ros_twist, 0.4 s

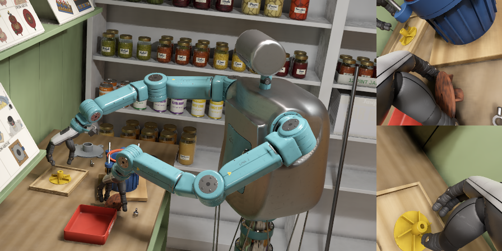R 699 -290 943, 0 0 -100, 100 -7 0, 42, tips 15 18 124, 23 75 126, 7 75 125. L 543 -41 894, -5 10 -99, -46 88 11, 96, tips 15 10 124, 21 -102 125, 4 -103 125. Base. Camera 861 1459 1760, -33 -88 -35, -94 31 9

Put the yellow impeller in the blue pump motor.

right_twist: {linear: {x: 0.000, y: 0.000, z: 0.000}, angular: {x: 0.00, y: 0.00, z: 0.00}}
right_gripper: {position: 0.041}
right_thumb: {thumb_x: 0.000, thumb_y: 0.000, thumb_z: 0.000}
right_index: {index_x: 0.000, index_y: 0.000, index_z: 0.000}
right_middle: {middle_x: 0.000, middle_y: 0.000, middle_z: 0.000}
left_twist: {linear: {x: -0.001, y: 0.000, z: -0.018}, angular: {x: 0.00, y: 0.00, z: 0.00}}
left_gripper: {position: 0.092}
left_thumb: {thumb_x: 0.000, thumb_y: -0.010, thumb_z: 0.002}
left_index: {index_x: 0.000, index_y: 0.006, index_z: 0.000}
left_middle: {middle_x: 0.000, middle_y: 0.007, middle_z: 0.000}
cmd_vel: {linear: {x: 0.000, y: 0.000}, angular: {z: 0.000}}
